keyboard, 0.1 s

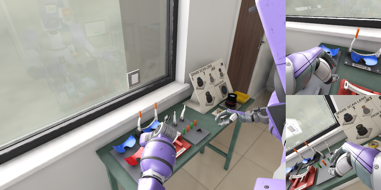R 389 654 761, -86 47 -21, -24 0 97, 16, tips 15 31 124, 23 62 125, 6 63 125, -10 41 66. L 7 656 630, 23 87 43, 96 -13 -26, 25, tips 15 -27 124, 23 -67 126, 7 -67 125, -10 -40 66. Base. Camera 759, -3 51 86, 100 6 0

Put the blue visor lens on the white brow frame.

L> a13 r1 s6 i2 q5 l4
